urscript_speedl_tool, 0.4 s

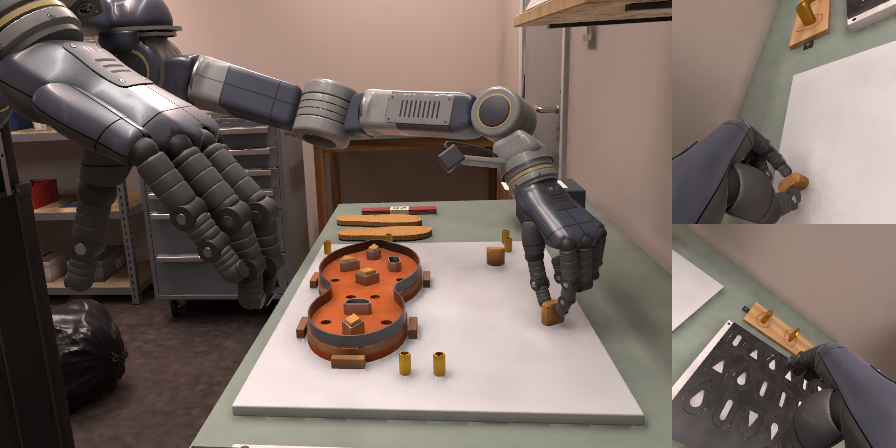R -105 117 365, 0 100 0, 98 0 -20, 96, tips 15 -12 123, 21 106 124, 4 106 125, -13 107 122, -28 104 102. L 242 290 723, 0 100 0, -42 0 91, 5, tips 15 -33 125, 15 -61 126, 6 -44 74, -10 -40 66, -21 -39 60. Base. Camera 331, -1 24 97, 100 6 0

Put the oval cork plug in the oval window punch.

speedl(in_tool([0.000, 0.000, 0.000, 0.00, 0.00, 0.00]), a=5) # right
rq_move(0) # right
set_thumb([0.000, 0.000, 0.000]) # right
set_index([0.000, 0.000, 0.000]) # right
set_middle([0.000, 0.000, 0.000]) # right
set_ring([0.000, 0.000, 0.000]) # right
set_little([0.000, 0.000, 0.000]) # right
speedl(in_tool([-0.001, -0.001, 0.002, 0.00, 0.00, 0.00]), a=5) # left
rq_move(255) # left
set_thumb([0.001, -0.011, -0.004]) # left
set_index([0.002, 0.014, -0.004]) # left
set_middle([0.000, 0.000, -0.003]) # left
set_ring([0.000, 0.000, 0.000]) # left
set_little([0.000, 0.000, 0.000]) # left
set_base([0.000, 0.000, 0.000])
